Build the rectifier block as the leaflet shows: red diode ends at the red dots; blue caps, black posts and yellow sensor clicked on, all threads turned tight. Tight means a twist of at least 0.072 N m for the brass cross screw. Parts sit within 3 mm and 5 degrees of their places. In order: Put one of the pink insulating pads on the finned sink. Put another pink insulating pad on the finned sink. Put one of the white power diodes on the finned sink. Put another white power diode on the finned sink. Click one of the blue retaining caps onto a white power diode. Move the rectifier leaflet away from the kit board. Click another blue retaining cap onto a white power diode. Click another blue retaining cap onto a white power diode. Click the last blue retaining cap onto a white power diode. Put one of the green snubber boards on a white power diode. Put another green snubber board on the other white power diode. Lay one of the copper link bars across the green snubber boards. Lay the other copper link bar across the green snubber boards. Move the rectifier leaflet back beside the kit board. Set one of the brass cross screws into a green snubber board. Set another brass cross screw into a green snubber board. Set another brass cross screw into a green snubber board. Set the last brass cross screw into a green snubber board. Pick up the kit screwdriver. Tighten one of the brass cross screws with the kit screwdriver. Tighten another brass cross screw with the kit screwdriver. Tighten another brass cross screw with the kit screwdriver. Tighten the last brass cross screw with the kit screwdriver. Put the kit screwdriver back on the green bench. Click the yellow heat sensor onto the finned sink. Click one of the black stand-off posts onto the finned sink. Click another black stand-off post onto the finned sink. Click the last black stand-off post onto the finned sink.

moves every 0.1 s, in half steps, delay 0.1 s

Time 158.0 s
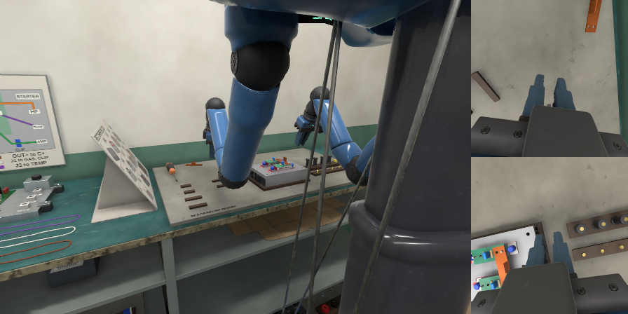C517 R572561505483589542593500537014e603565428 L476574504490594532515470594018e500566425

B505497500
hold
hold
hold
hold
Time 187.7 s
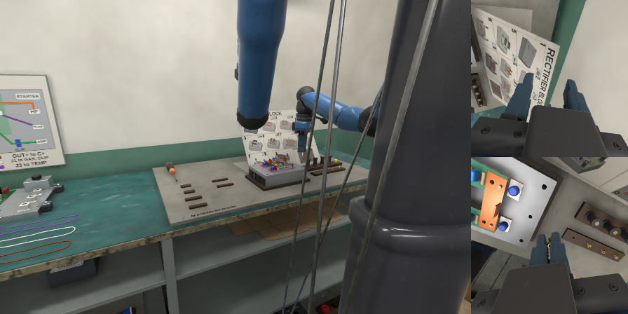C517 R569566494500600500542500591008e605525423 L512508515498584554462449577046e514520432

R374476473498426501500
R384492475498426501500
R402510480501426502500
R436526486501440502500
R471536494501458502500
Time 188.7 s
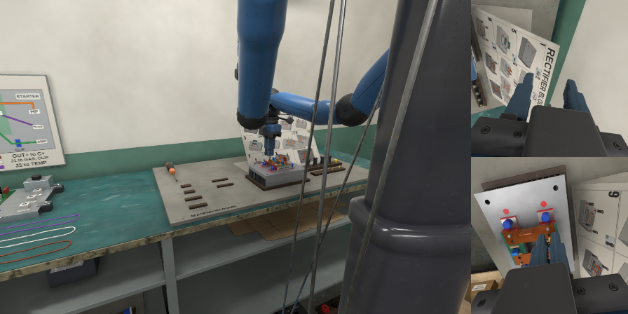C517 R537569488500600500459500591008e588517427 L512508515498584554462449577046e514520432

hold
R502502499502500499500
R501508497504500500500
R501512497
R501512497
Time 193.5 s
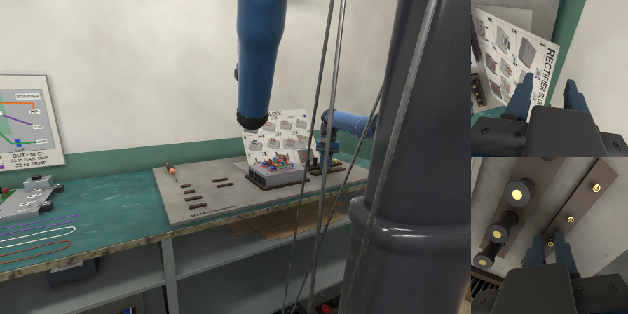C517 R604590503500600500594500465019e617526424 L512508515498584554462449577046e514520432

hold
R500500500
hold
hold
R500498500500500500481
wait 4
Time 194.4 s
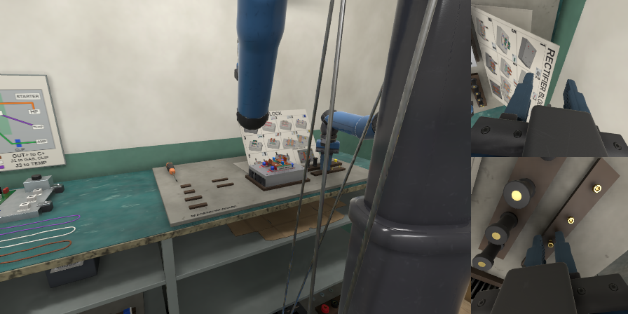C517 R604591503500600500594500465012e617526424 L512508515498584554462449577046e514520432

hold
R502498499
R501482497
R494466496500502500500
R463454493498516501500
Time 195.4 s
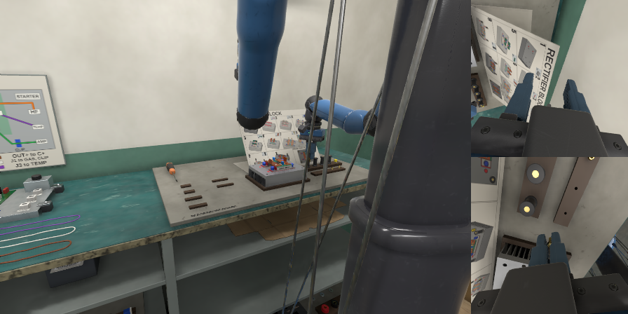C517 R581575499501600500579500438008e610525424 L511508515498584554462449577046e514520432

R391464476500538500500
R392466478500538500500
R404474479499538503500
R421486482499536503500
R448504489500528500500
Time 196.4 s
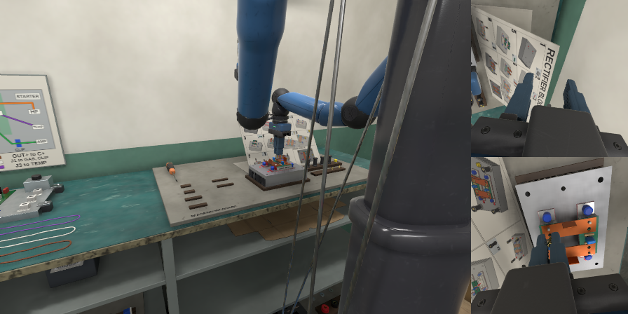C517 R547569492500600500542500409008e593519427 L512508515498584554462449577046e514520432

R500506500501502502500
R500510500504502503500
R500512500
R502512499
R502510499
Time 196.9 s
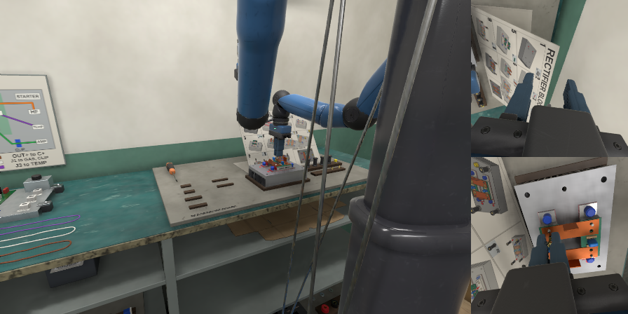C517 R547571492499600501541501409008e594520426 L511508515498584554462449577046e514520432

R500510500
hold
hold
hold
hold
R502506499
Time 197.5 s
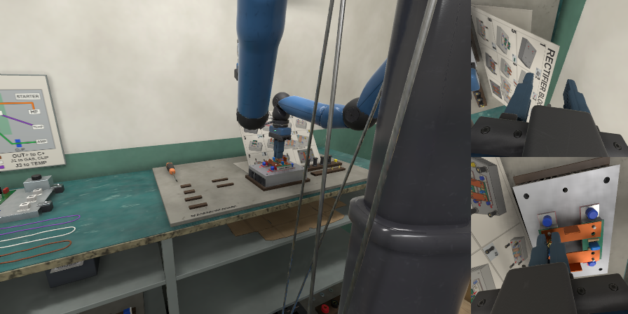C517 R547573492499600501541502409008e594520426 L511508515498584554462449577046e514520432

R500510500500500500510
R500506500500500500508
hold
hold
hold
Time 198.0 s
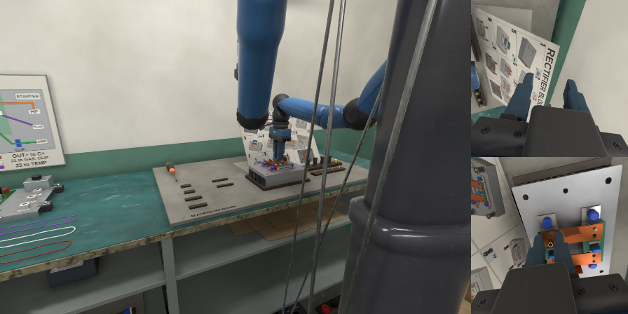C517 R547574492499600501541501409016e594520426 L512508515498584554462449577046e514520432

hold
R500496500
R500480500
R507466501500496500503
R547472511500482500500
R593490522500470500500
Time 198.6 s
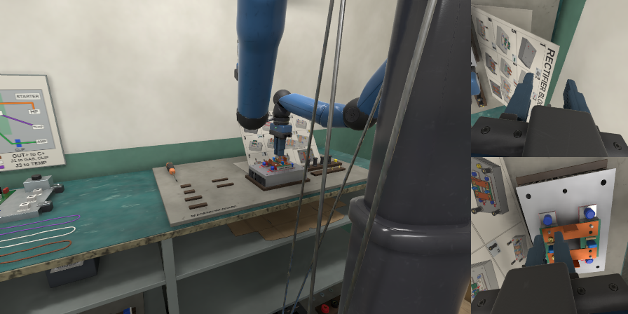C517 R549569493499600501544502410016e594520426 L511508515498584554462449577046e514520432

R618510528499464498500
R627522530499462498500
R630526531499462498500
R627528530499462498500
R625530529501462497500
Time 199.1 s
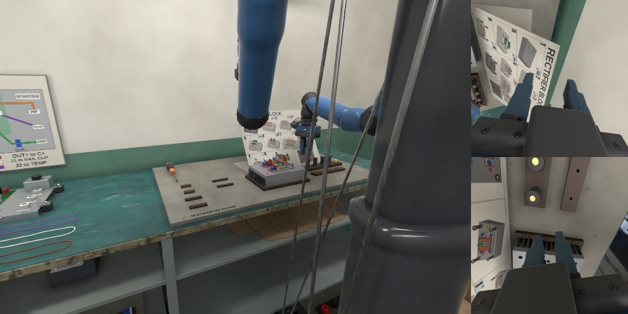C517 R582574500499600500572501431019e608524425 L512508515498584554462449577046e514520432

R623530530501462497500
R610532527499462498500
R593532522499464498500
R560534514501472497500
R530532508502482499500
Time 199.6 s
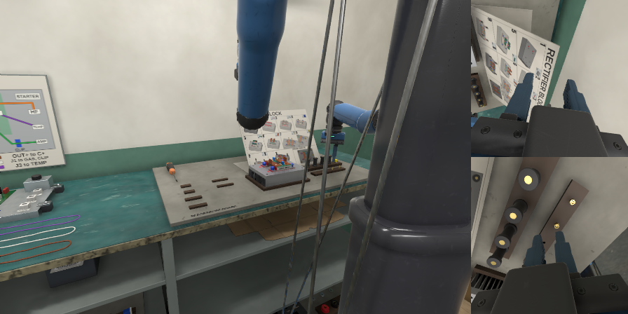C517 R612583507500600499591500459019e619524428 L512508515498584555462449577046e514520432

R510520502502492499500
hold
hold
R500498500500500500500
hold
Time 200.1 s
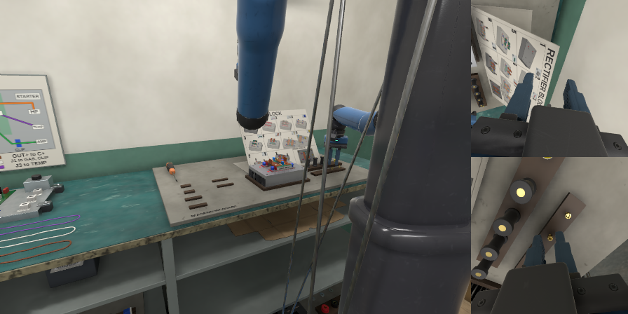C517 R614586508500600500594500465019e620524428 L511508515498584555462449577046e514520432

R500502500
R499510498
R497518499
R497518499
R499512498
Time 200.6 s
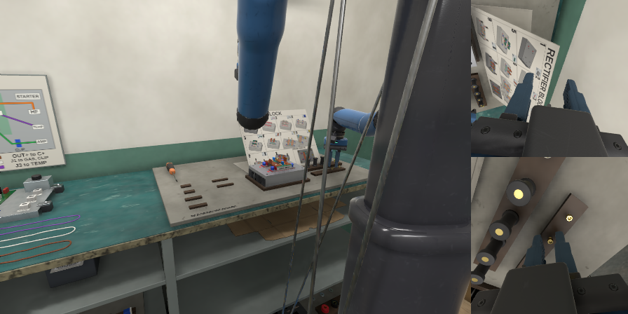C517 R614589508500600500594500465019e620524428 L512508515498584554462449577046e514520432

R500508500
R500504500
R500502500
hold
hold
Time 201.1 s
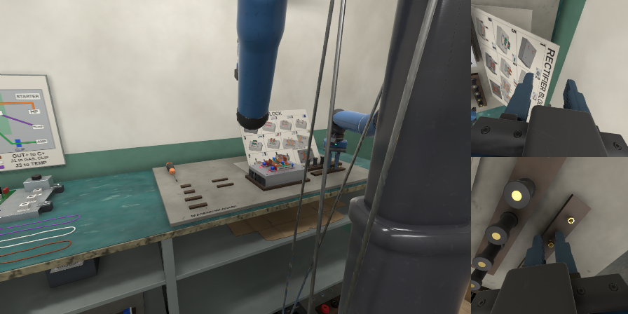C517 R614591508500600500594500465019e620524428 L512508515498584554462449577046e514520432

hold
hold
R502498499500500500481
hold
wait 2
R499498498
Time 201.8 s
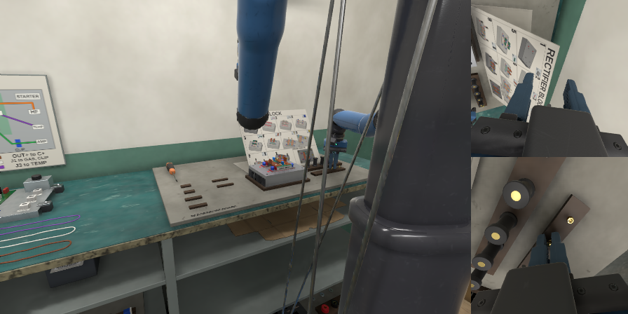C517 R614591508500600500594500465008e620524428 L512508515498584554462449577046e514520432

R499482498500498500500
R495466498500492500500
R468454484500462500500
R438450467500432500500
R416452458500420500500
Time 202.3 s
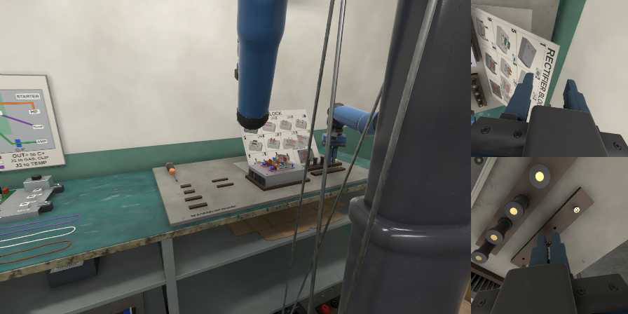C517 R609583505500600500599500484008e619525426 L512508516498584554462449577046e514520432

R404458452500416500500
R401464450499416498500
R401466450498416501500
R401466450498416501500
R401466450498418501500
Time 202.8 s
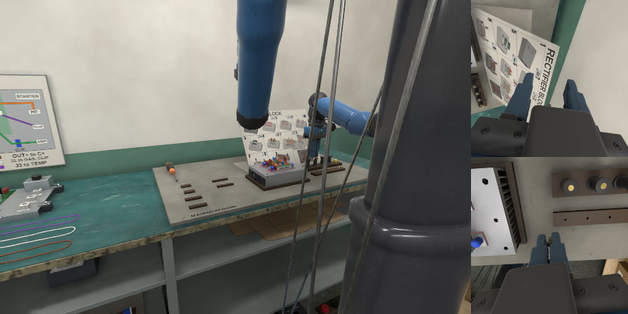C517 R583572492500600500580500560008e611528419 L511508515498584554462449577046e514520432

R401466450498418501500
R401466450500416500500
R401470450500418500500
R404480451498418501500
R416498458498418501500
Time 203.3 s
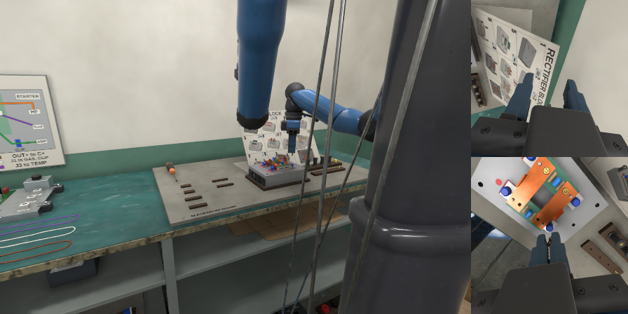C517 R555563479501600500514500599008e601527416 L512508515498584554462449577046e514520432

R435514466500420500500
R462526480501440502500
R486530493501464502500
R499520498501484502500
hold
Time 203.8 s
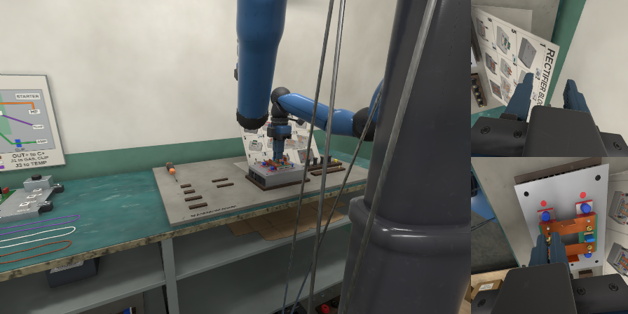C517 R543569473500600500459500591008e596526415 L511508515498584554462449577046e514520432

R500500500500500500500
hold
hold
hold
hold
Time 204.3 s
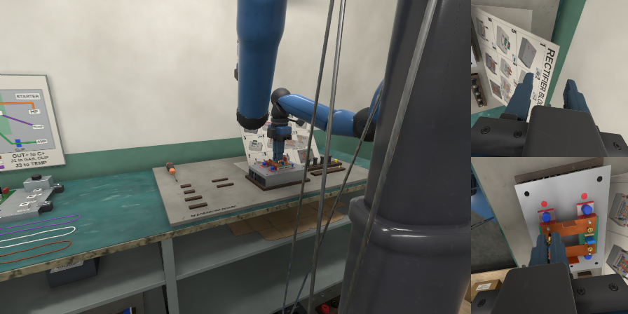C517 R543569473500600500459500591008e596526415 L511508515498584554462449577046e514520432

R500504500
R500510500
R499512498
R499512498
R500510500
R500510500
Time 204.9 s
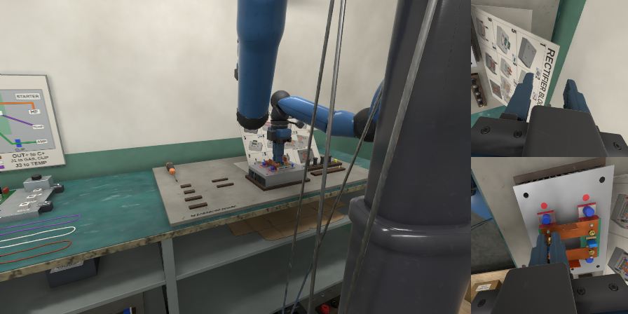C517 R543571473500600500459500591008e596526414 L512508515498584554462449577046e514520432

hold
hold
hold
hold
R502504499
R502510499500500500510
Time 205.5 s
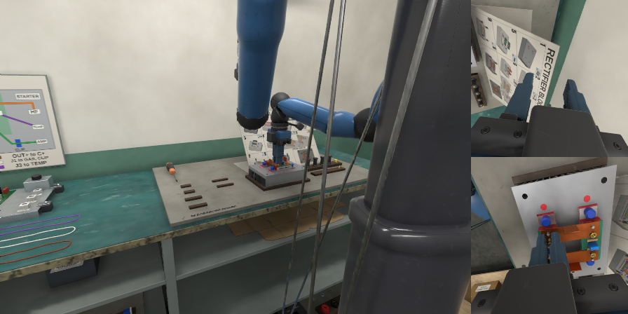C517 R543573473500600500459500591008e596526414 L512508515498584554462449577046e514520432

R500508500500500500508
hold
hold
hold
hold
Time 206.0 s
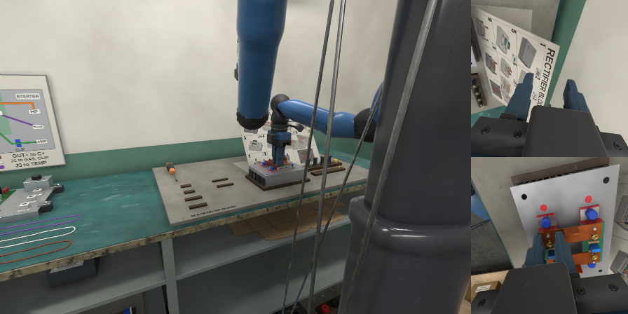C517 R543574473500600500459500591016e596526414 L512508515498584554462449577046e514520432

R500496500
R500480500
R505462502500508500503
R528454513500536500500
R558456528500566500500
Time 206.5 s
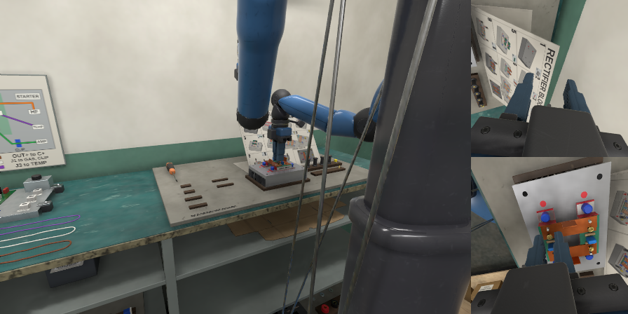C517 R544569473500600500465500594016e596526414 L511508515498584554462449577046e514520432

R583478540500580500500
R597502547500582500500
R601518550500580500500
R599522550500580500500
R598524549500580500500
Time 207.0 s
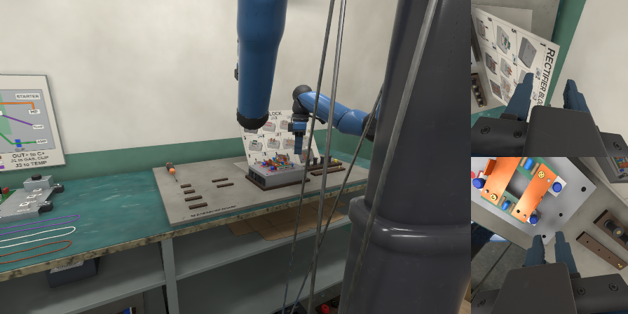C517 R569567485500600501538500592019e605528417 L512508515498584555462449577046e514520432

R598524549500580500500
R598524549500580500500
R598524549500580500500
R598524549499580498500
R599524550499580498500
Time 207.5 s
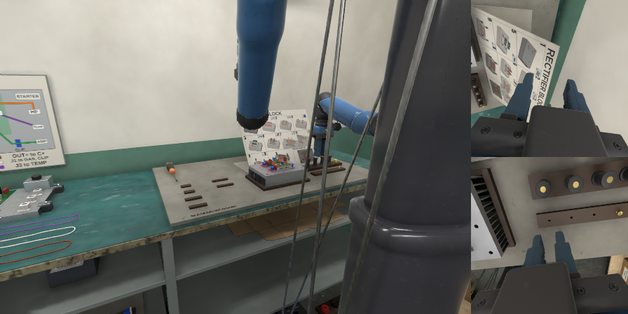C517 R596574498499600500592501539019e614527421 L511508515498584555462449577046e514520432

R596526549502580499500
R592528545502580499500
R578526538502580499500
R564526532502578499500
R538530520500558500500
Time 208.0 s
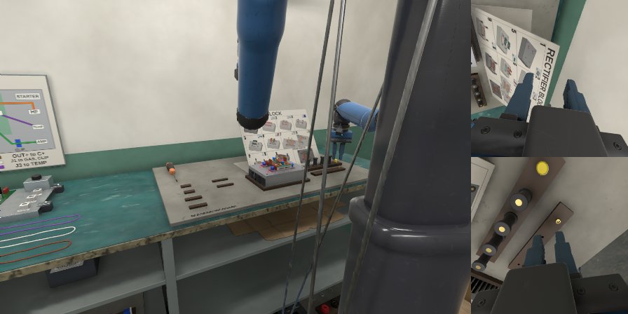C517 R621581510500600500593500464019e622523430 L512508515498584555462449577046e514520432

R517528508500536500500
R505516502502518499500
hold
R497498499500500500500
hold
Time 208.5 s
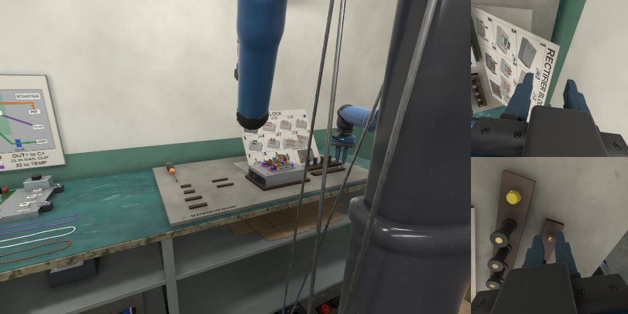C517 R625586512500600500581500442019e624522432 L512508515498584554462449577046e514520432

R500502500
R500510500
R499518498
R499518498
R499512498
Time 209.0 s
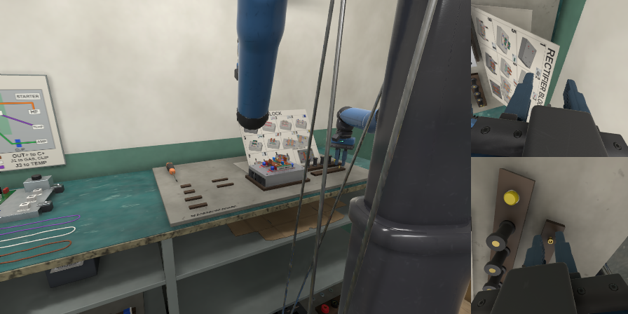C517 R624589512500600500581500442019e624522433 L512508515498584554462449577046e514520432

R500508500
hold
R500502500
hold
hold
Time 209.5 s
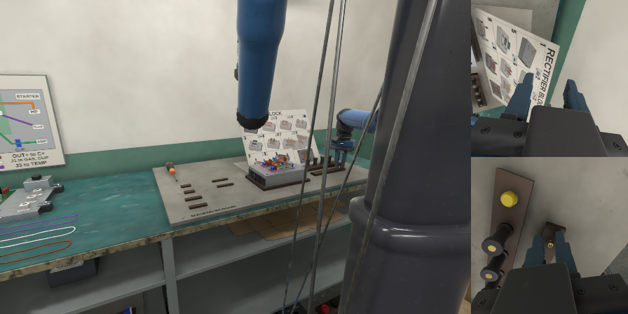C517 R624591512500600500581500442019e624522433 L512508515498584554462449577046e514520432

hold
hold
R499498498
hold
hold
hold
R498498501500500500481
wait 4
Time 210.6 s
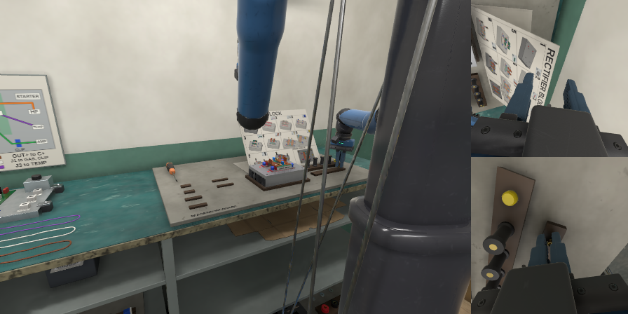C517 R624591512500600500582500442008e624522433 L512508515498584554462449577046e514520432

hold
R499492498
R499474498
R480460490500506500500
R444452471500514500500
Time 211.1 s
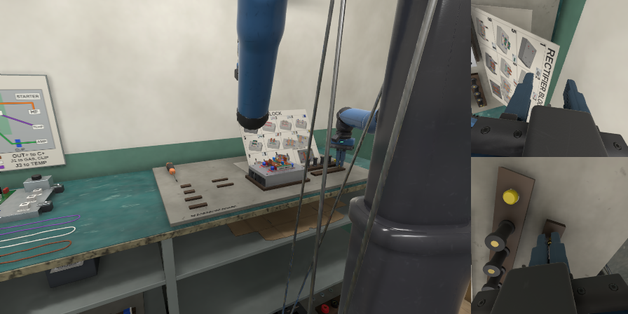C517 R624588512500600500582500442008e624522432 L512508516498584554462449577046e514520432

R414454454499518498500
R395458446499520498500
R388464442498522501500
R388468442498522501500
R389470444498522501500
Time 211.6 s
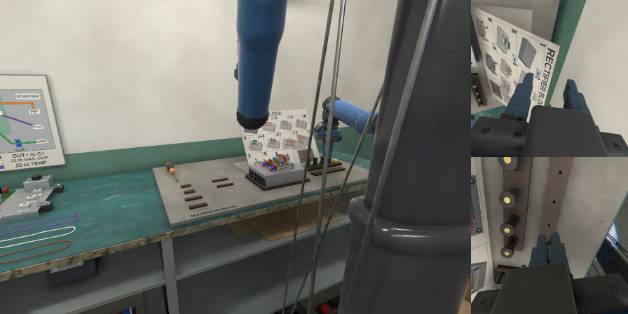C517 R601576501501600500571500429008e616527423 L511508515498584554462449577046e514520432

R388470445499522503500
R387472443499522503500
R386472441498522501500
R392476445500522500500
R404482452500522500500
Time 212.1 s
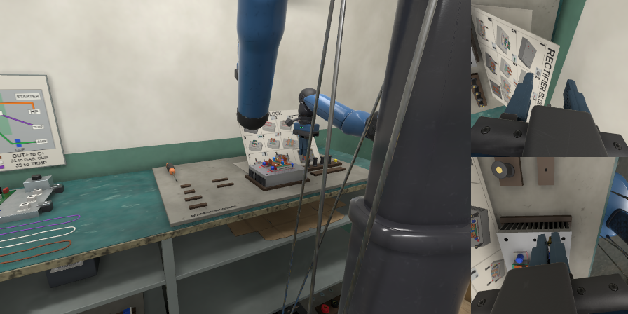C517 R570568485500600500554500416008e606528417 L512508515498584554462449577046e514520432

R429498463498518501500
R459516479499512503500
R482518491501508502500
R496510497
R500502500
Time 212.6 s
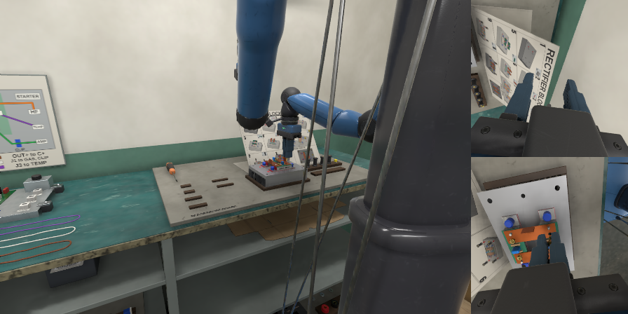C517 R554568477500600500542500409008e600527415 L511508515498584554462449577046e514520432

hold
hold
R500506500501500502500
R500512500502500504500
R500512500504500503500
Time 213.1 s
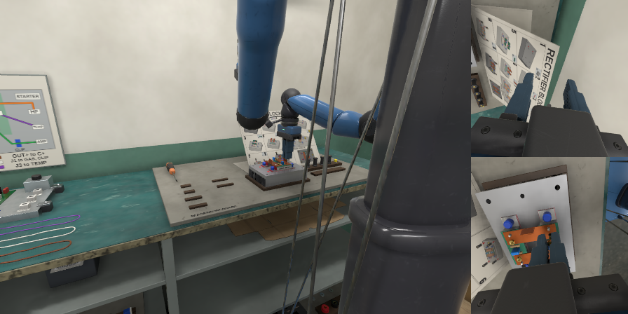C517 R553569477500600500541501409008e601527415 L511508515498584555462449577046e514520432

R502512499
R502512499
R500510500
hold
hold
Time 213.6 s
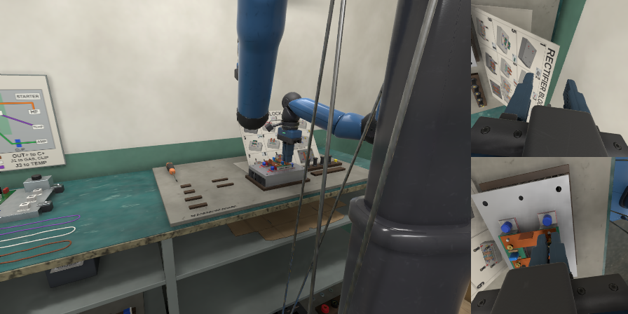C517 R554573477499600502541502409008e602528413 L512508515498584554462449577046e514520432

R500500500
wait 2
R500504500
R500508500500500500510
R499506498500500500509
hold
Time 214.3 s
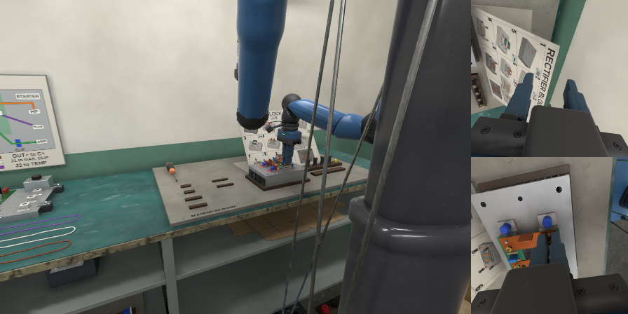C517 R554574477499600502541502409008e602528413 L512508515498584554462449577046e514520432

R500500500
R500496500 L497502499498502501500
R500478500 L480518494494516510500
R505462502 L458538487488530517500
R534466515498508501500 L437558479484536518500
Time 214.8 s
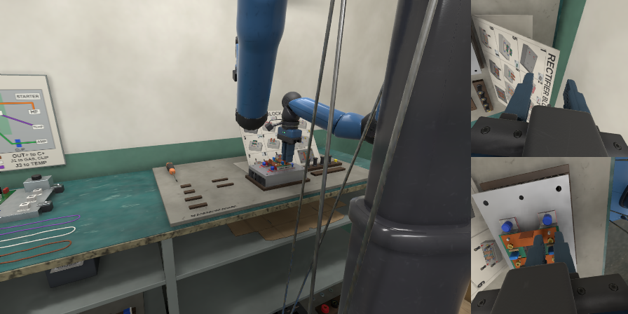C517 R554571478498600502541503409017e602528413 L509511515498586552472450582046e513520432

R565480529497514499500 L422570475483538519500
R583498536499516498500 L417576475483540519500
R589512538499518498500 L415580474484540517500
R578520534497518499500 L415578474484538517500
R563522525499516498500 L413578475483540515500
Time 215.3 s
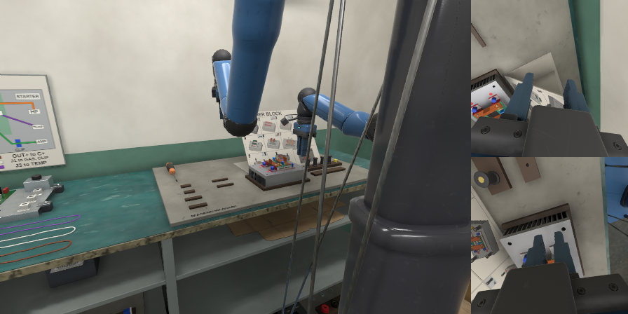C517 R573569486499600501528501404017e607529415 L486532508499593538512462592046e505524424

R543522517499516498500 L412578473483540515500
R525522510499516498500 L410578474484540512500
R512512506499510498500 L412578473485542511500
L412576473485542510500
L412576473485542510500
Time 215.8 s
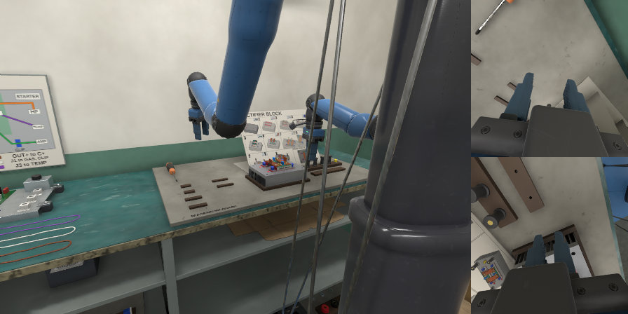C517 R582574489500600499516499401017e611529416 L462554501500597523551480584046e497524421

L413576475485542510500
L416576476484542508500
L420576476485542505500
L432570479484542503500
L446560484484542503500
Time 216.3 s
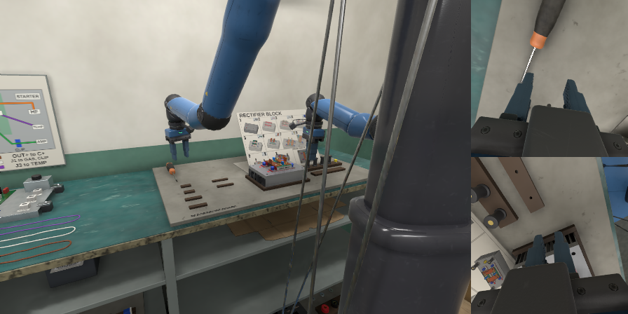C517 R582574489500600500516500401017e611529416 L439576495501600508581495559046e486519424

L466546489490532502500
L487534495495518503500
L496518497496508502500
hold
hold
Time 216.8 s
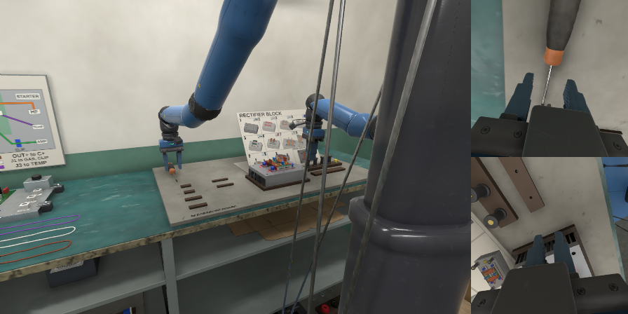C517 R581574489500600499516500401017e611529416 L432586493501600500591500541046e479512430

hold
L499518503501500502480
L498534505
L499532503
L501522502
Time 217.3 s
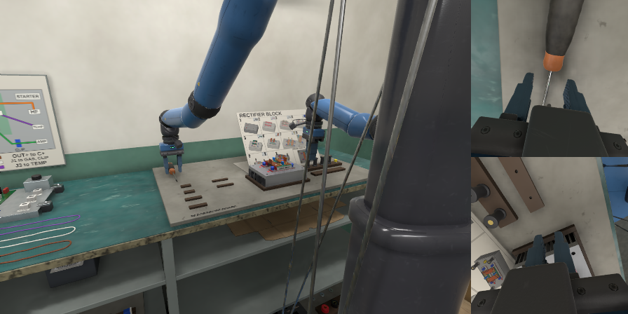C517 R581574489500600500516500401017e611529416 L432590493500600500591500541046e479511431

L500514500
L500508500
hold
L500500500
hold
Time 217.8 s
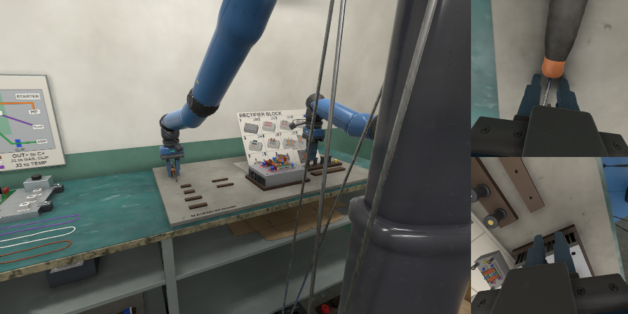C517 R581574489500600500516500401017e611529416 L432593493500600500591500541026e477509433

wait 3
L502500499500500500474
hold
hold
L499498498
hold
hold
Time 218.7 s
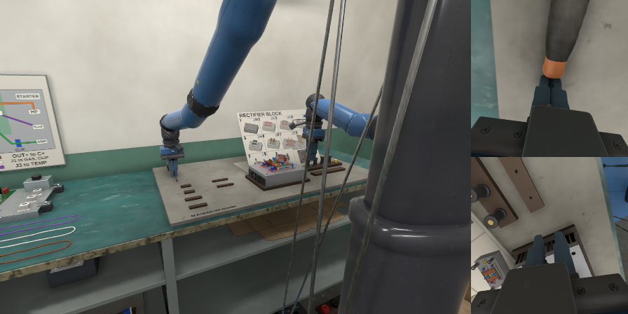C517 R581574489500600499516500401017e611529416 L432594493500600500591500541005e478510432

L500494500
L500484500500502500500
L511468495502514499500
L531452485502534499500
L553446472500546500500
